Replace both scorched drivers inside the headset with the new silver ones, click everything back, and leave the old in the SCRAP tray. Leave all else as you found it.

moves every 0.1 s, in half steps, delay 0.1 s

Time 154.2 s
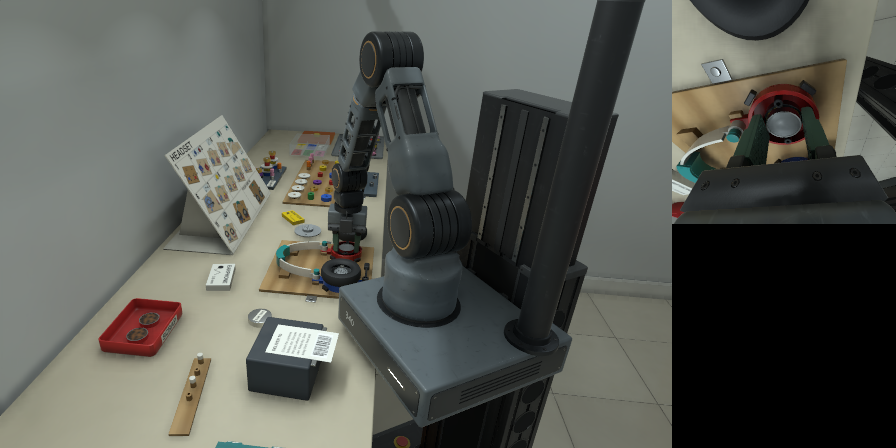C526 R513649521500600500599500488044e528527481

hold
hold
hold
R500478500
R497460505
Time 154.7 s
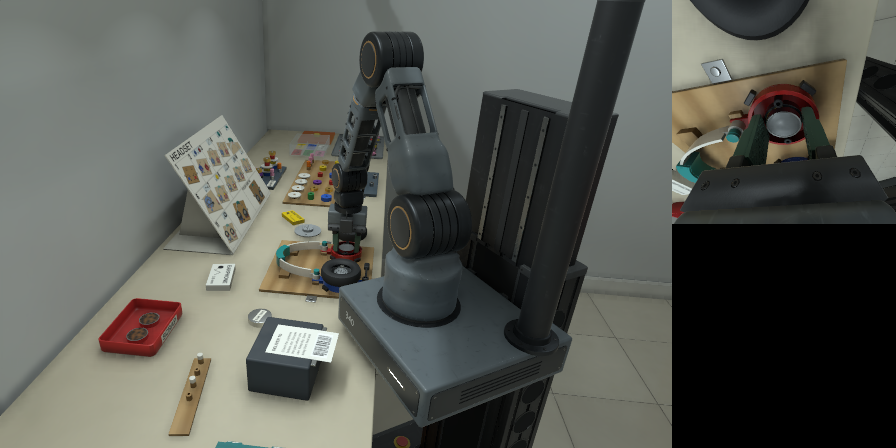C526 R513649521500600500599500488043e528527481

R478460528
R454474557
R437488578
R432496587
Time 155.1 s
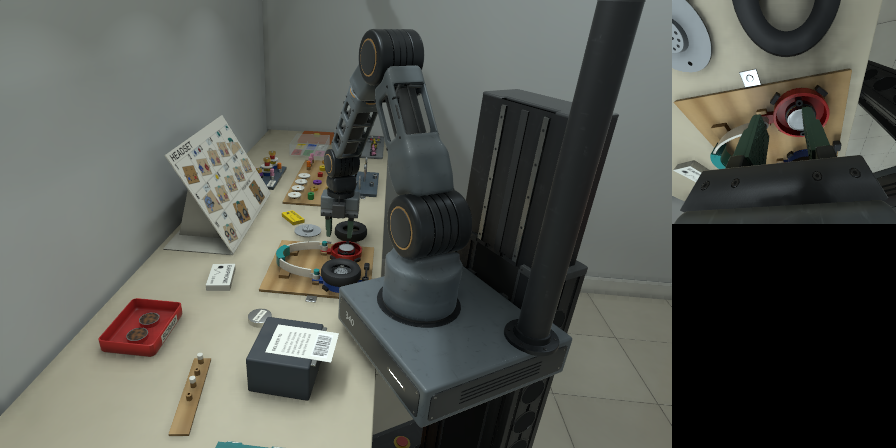C526 R506642529500600500599500488043e527526479

R431502589
R433506589
R437518580
R446530569
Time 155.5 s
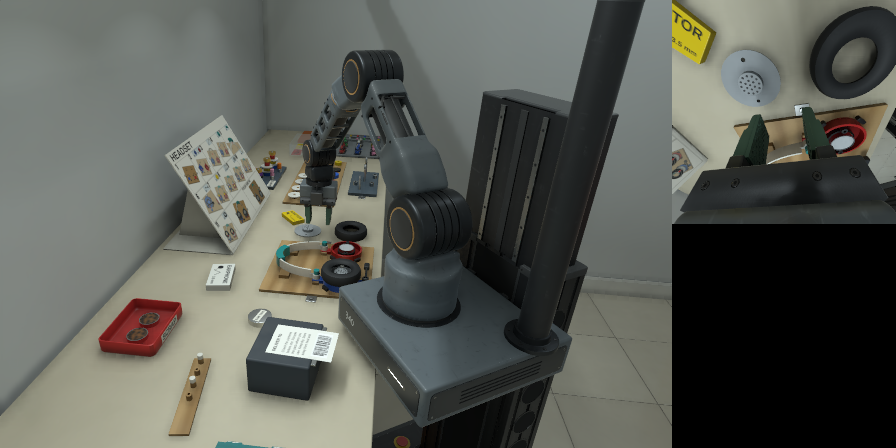C526 R492642548500600500599500488043e520536489

R466538544
R483536521
R497522505
hold
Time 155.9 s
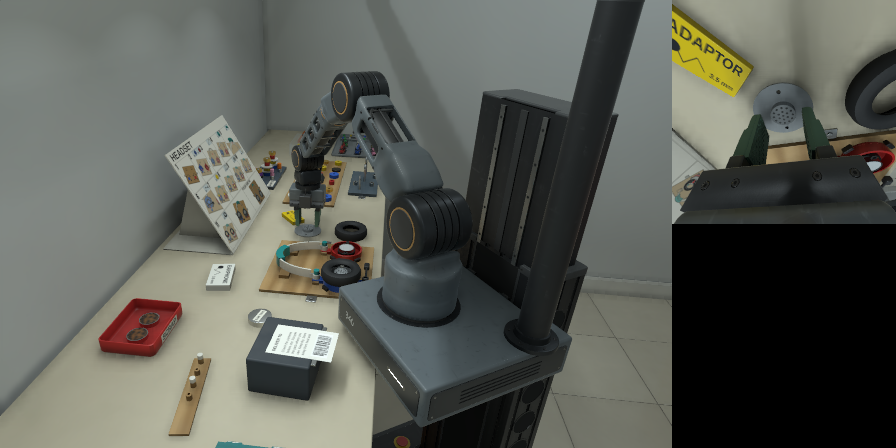C526 R486650556500600500599500488043e515547496

hold
R500500500
hold
R500508500
R500516500
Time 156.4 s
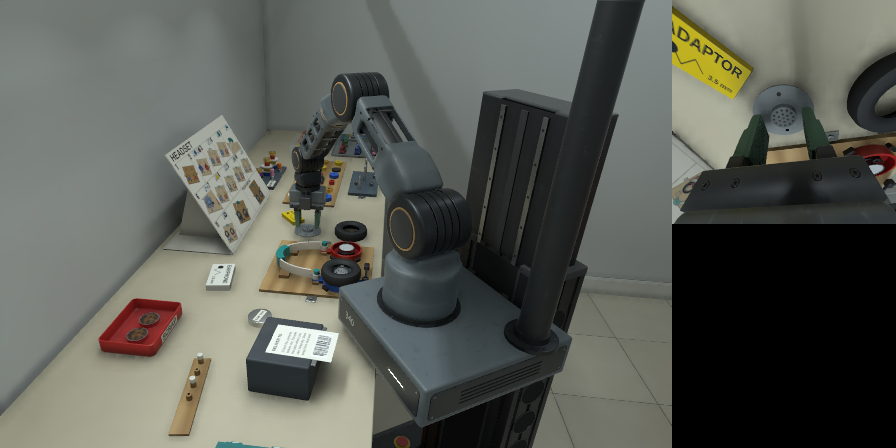C526 R486650556500600500599500488043e515548496

R500520502
R500516500
R500508500
hold
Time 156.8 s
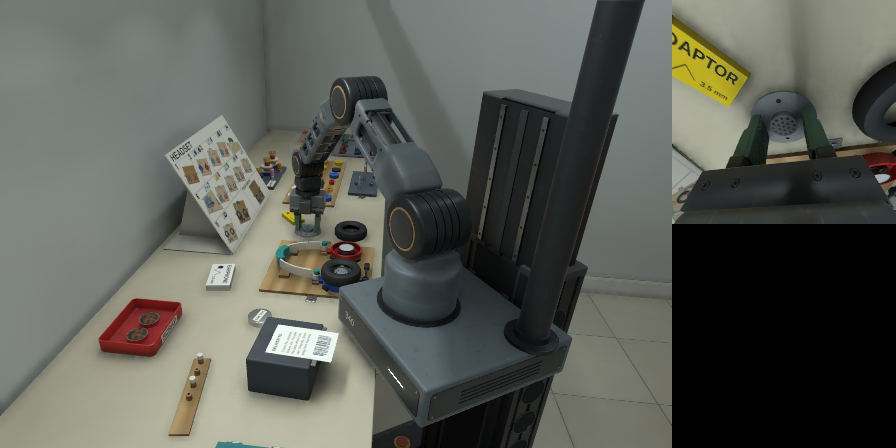C526 R486654556500600500599500488043e514550497

hold
R500500500500500500483
hold
hold
hold
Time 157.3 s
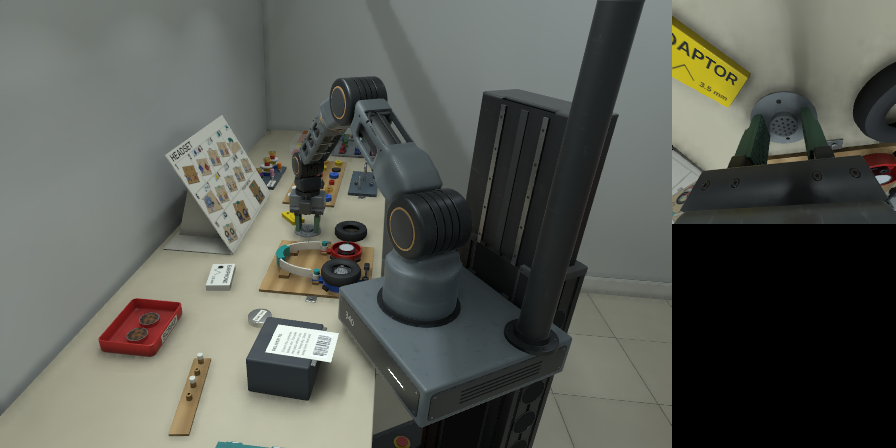C526 R486654556500600500599500488036e514550497

hold
hold
R500500500500500500494
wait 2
R500482498
R503462495
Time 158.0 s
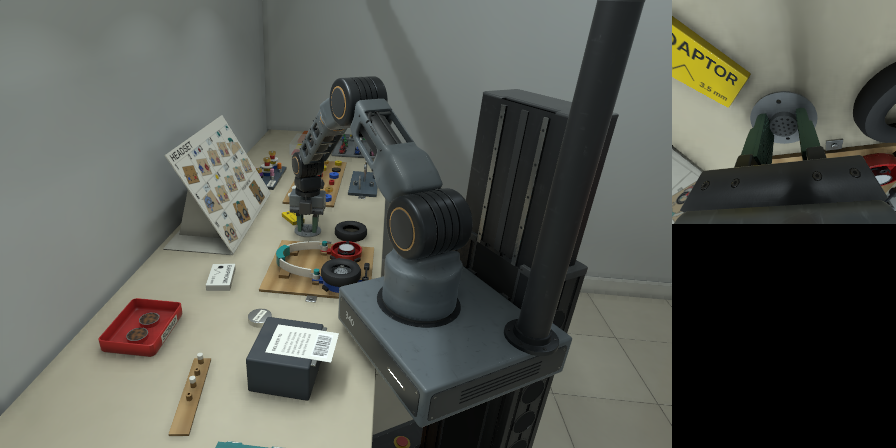C526 R486653556500600500599500488031e514549497

R512444484
R525436468
R541446449
R554464431
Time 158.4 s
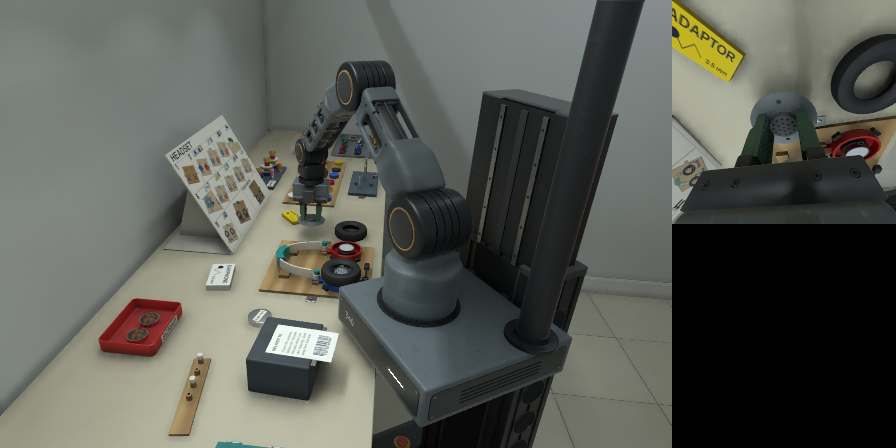C526 R489642551500600501599500488031e517541492

R561484422
R563494420
R563500420
R563504420
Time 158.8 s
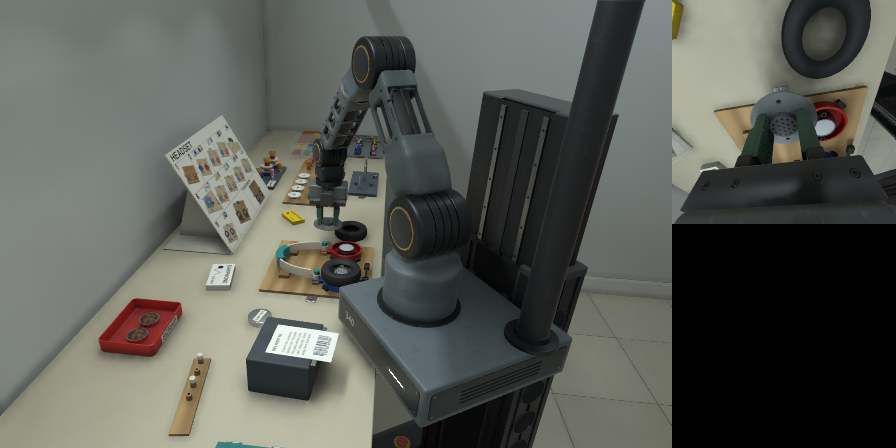C526 R502639535500600500599500488031e524529482

R554514431
R542524445
R524530470
R508530489
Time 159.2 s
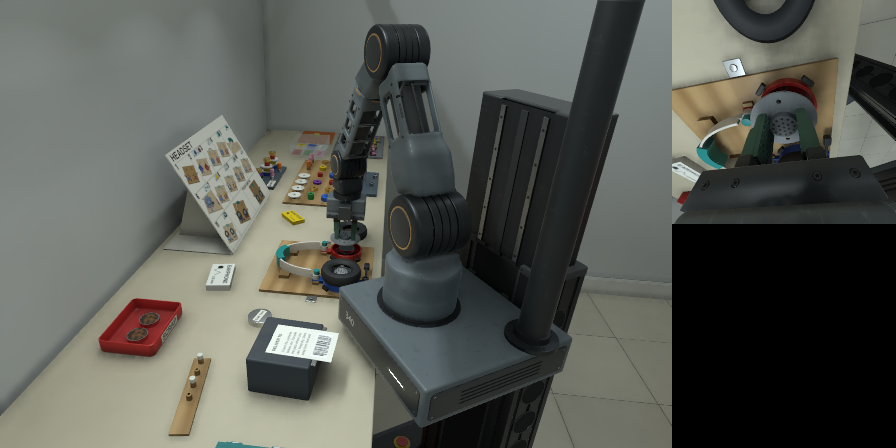C526 R513642522500600500599500488031e529523476

R500520500
hold
R500500500
hold
hold
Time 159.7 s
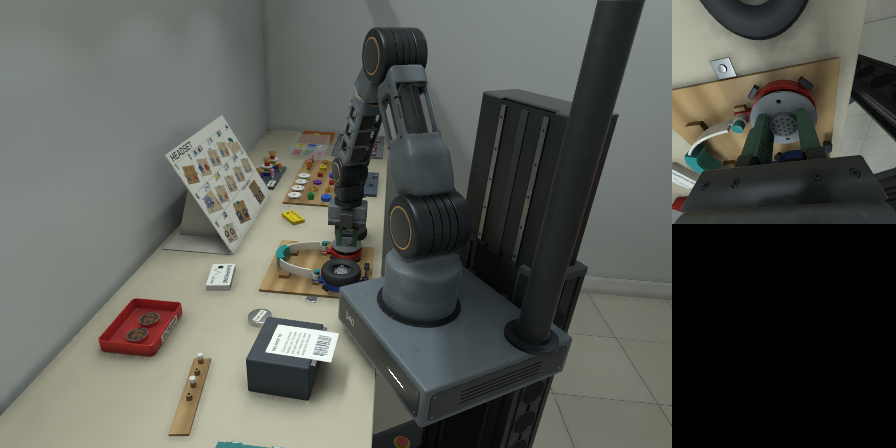C526 R513646521500600500599500488031e529525478

R500502500
R500504500
R500506500
R500506500
hold
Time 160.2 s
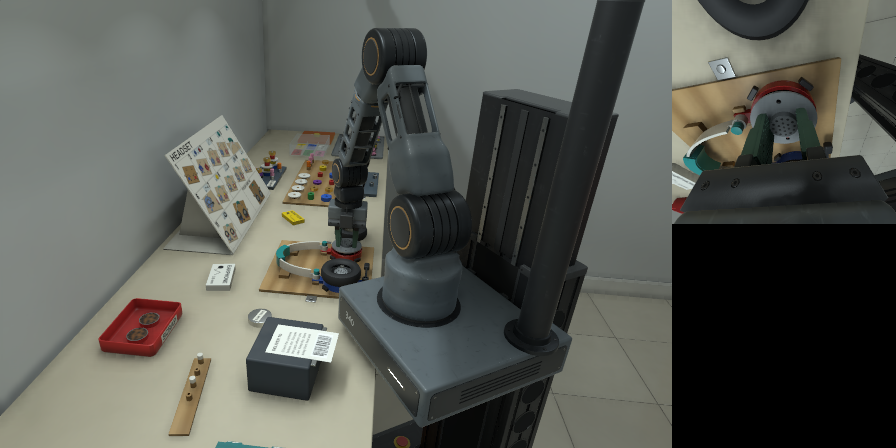C526 R513647521500600500599500488031e528525479

R500504500
hold
hold
hold
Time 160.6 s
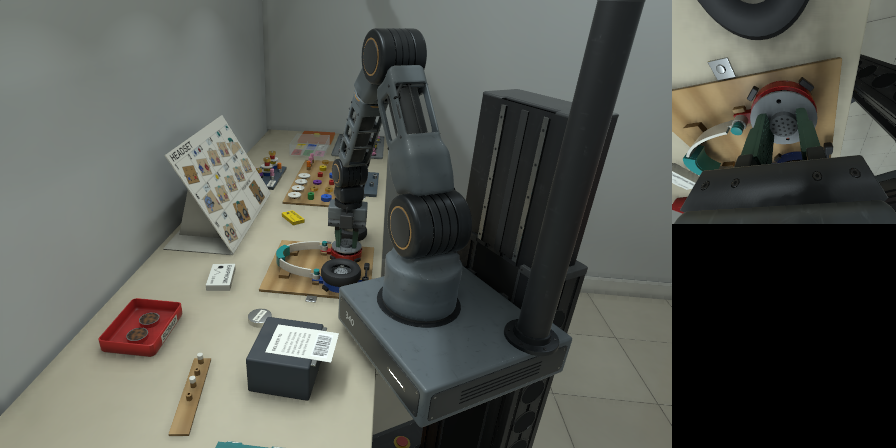C526 R513647521500600500599500488031e528525479

R500500500
R500496498
hold
hold
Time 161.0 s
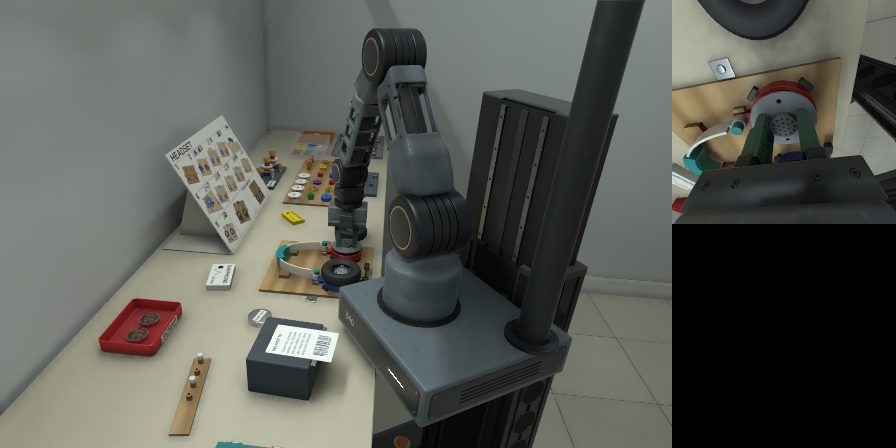C526 R513646521500600500599500488031e529525479

R500502500
R500504500
R500504500
R500504500
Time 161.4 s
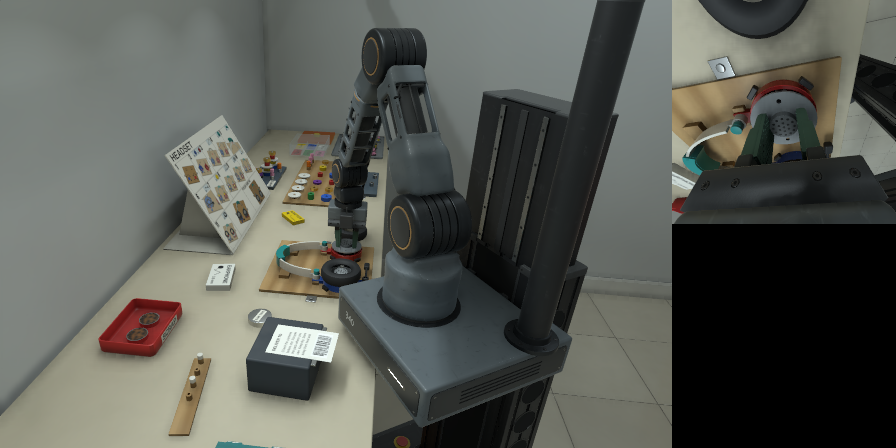C526 R513647521500600500599500488031e528525479

hold
hold
R500500500
R500496502
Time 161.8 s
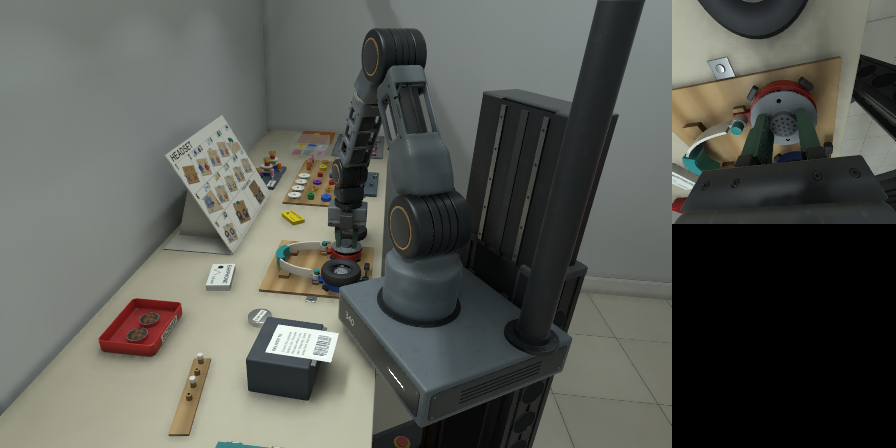C526 R513647521500600500599500488031e528525479

hold
R500498502
R500502502
R500504500
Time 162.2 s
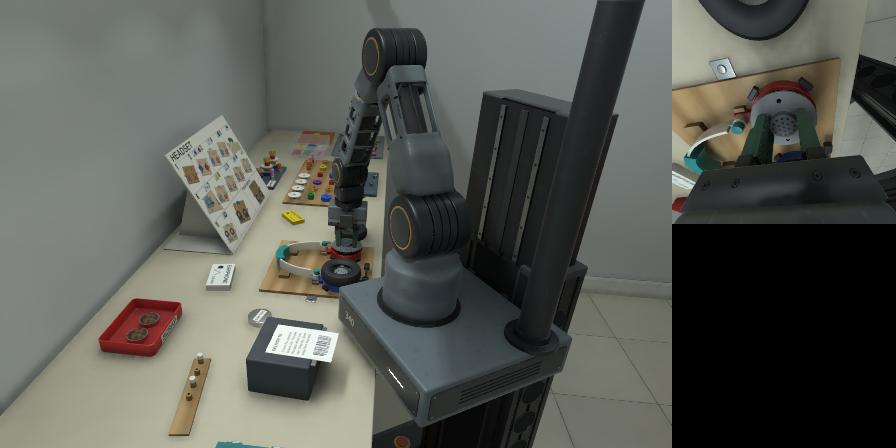C526 R513646522500600500599500488031e529525479

R500504500
hold
R500502500
hold
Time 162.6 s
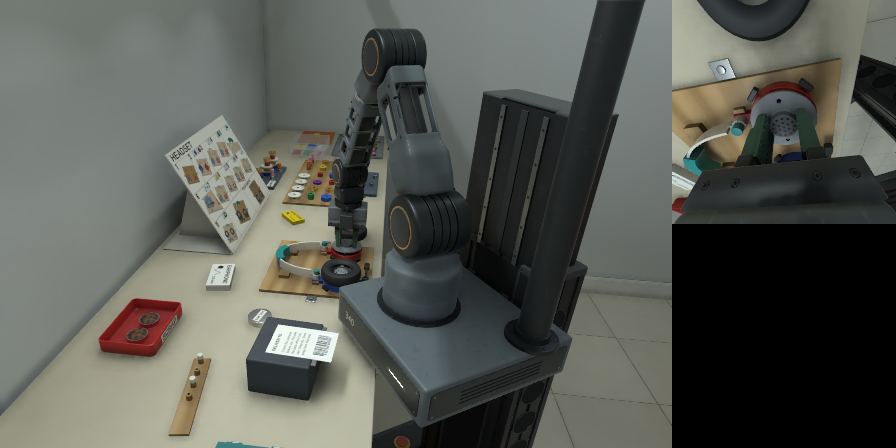C526 R513647522500600500599500488031e528525479

hold
R500500500
R500496500
R502496498
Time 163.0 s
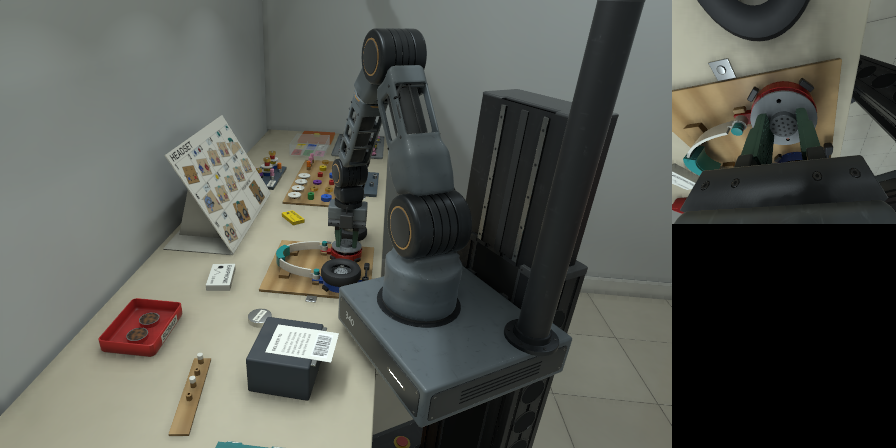C526 R513647522500600500599500488031e528525479

hold
R500502500
R500504500
R500504500
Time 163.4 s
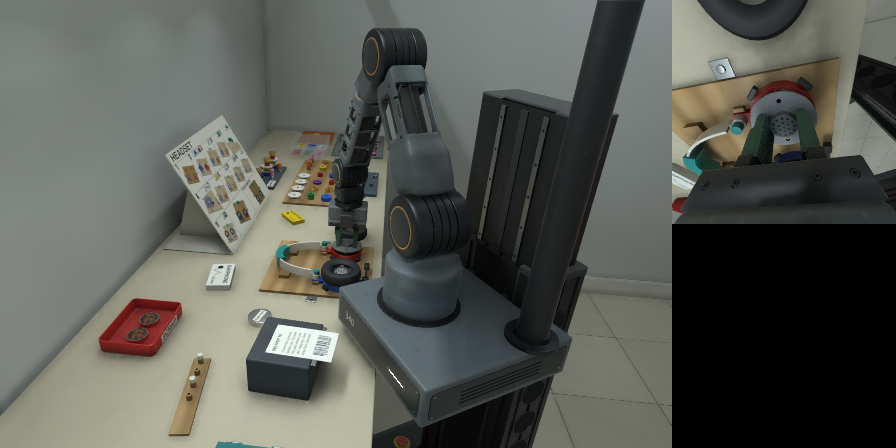C526 R513646521500600500599500488031e529525479

hold
R500506500
hold
hold
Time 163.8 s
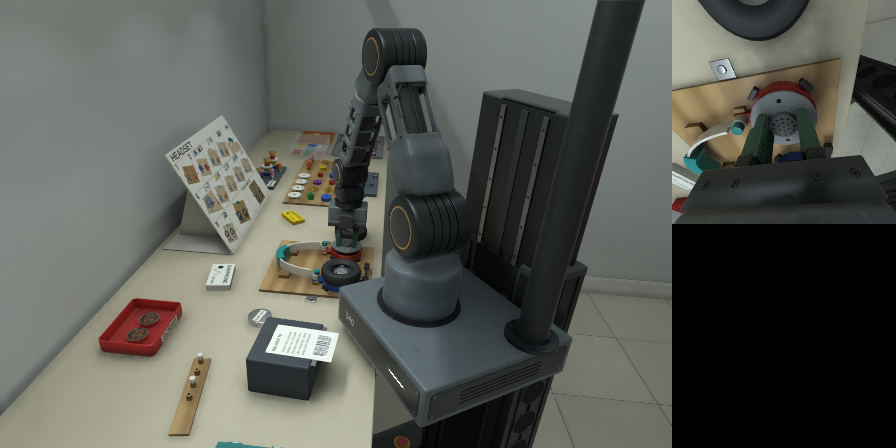C526 R513647522500600500599500488031e529525479

hold
R500502498
R500498498
hold
